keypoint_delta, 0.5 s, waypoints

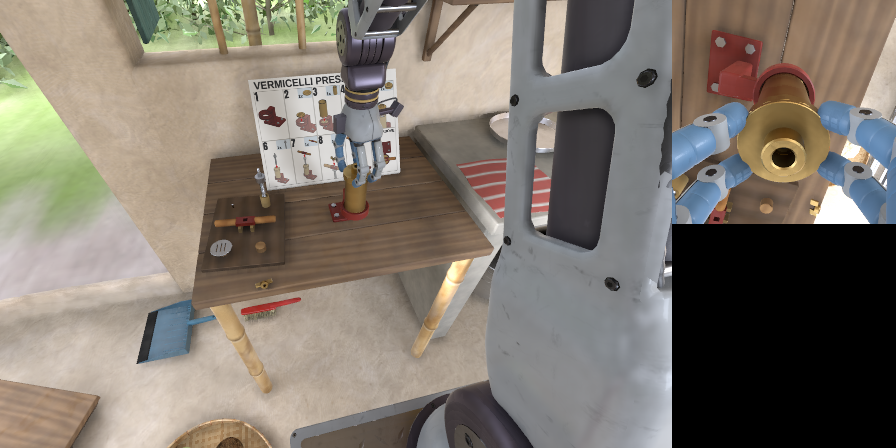R 45 377 522, 0 100 0, 45 0 -89, 42, tips 19 -29 146, 18 29 146, -18 29 146, -18 -29 146. Camera 568, 0 72 70, 100 0 0

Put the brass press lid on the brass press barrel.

R500502499486500497514501505t500499500i500501500m500501500r500499501
